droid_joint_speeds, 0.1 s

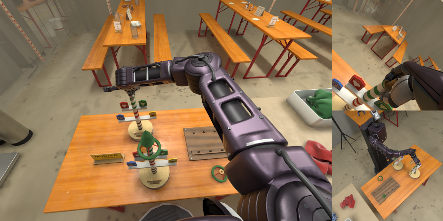R joints 91 16 -109 75 55 -64 86, 635 -38 333, 3 -1 -100, 98 -21 3, 15, tips 13 26 104, 19 55 105, 5 52 105, -8 36 47, -18 35 43. Torso joints 781. Base. Head -20 50. Camera 124 -28 797, 60 -22 -77, -34 -94 0

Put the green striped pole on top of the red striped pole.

[-0.03, 0.02, -0.01, 0.03, -0.04, 0.01, 0.04, 1.00, -0.020, -0.120, 0.060, 0.000, 0.080, 0.030, 0.010, 0.040, 0.020, 0.000, 0.000, 0.000, 0.000, 0.000, 0.000, 0.000, 0.000, 0.000, 0.00, 0.00, 0.00]
